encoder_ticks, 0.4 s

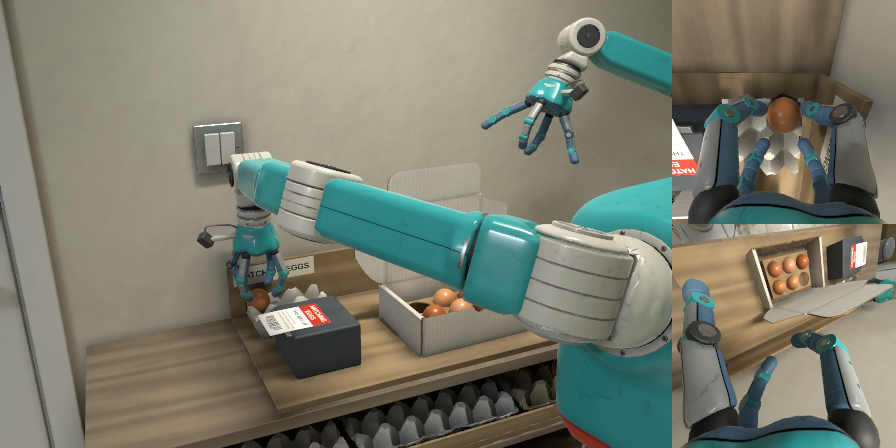R joints 96 57 -57 88 117 -85 35, 489 -130 1169, 6 49 -87, 91 33 25, 126, tips 0 -90 114, 20 0 123, 0 92 112, -20 0 123. L joints 91 45 -93 38 -71 82 48, 638 363 948, 4 0 -100, 79 61 3, 52, tips 0 33 123, 33 0 123, 0 -33 123, -33 0 123. Torso joints 415. Camera -304 722 1387, 83 -46 -31, -49 -87 -3
3141,2699,1403,3045,3380,1076,2442,126,0,-90,114,20,0,123,0,92,112,-20,0,123,3087,2555,986,2482,1243,2977,2591,52,0,33,123,33,0,123,0,-33,123,-33,0,123,415

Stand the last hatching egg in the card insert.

3141,2697,1403,3043,3380,1076,2441,126,0,-91,114,20,0,123,0,92,112,-20,0,123,3069,2541,986,2467,1240,2960,2586,52,0,32,123,32,0,123,0,-33,124,-32,0,123,415
